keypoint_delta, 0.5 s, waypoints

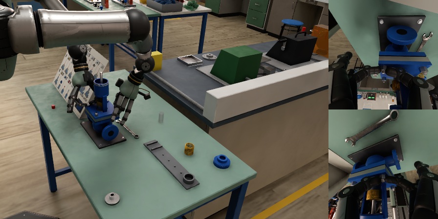R -154 655 1095, -48 87 -12, 25 1 -97, 8, tips 0 -14 130, 23 78 145, 0 12 131, -23 86 142. L -270 656 1117, 24 86 -45, 88 0 48, 7, tips 0 14 129, 23 -77 145, 0 -11 131, -23 -78 146. Base. Camera 778, 4 50 86, 100 -7 0

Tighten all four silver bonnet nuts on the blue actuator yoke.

R500500500498500505500500496t500497500i500501499m500502501r500500500 L500500500503500502495500498t500503500i500499499m500497501r500499500 B500500500
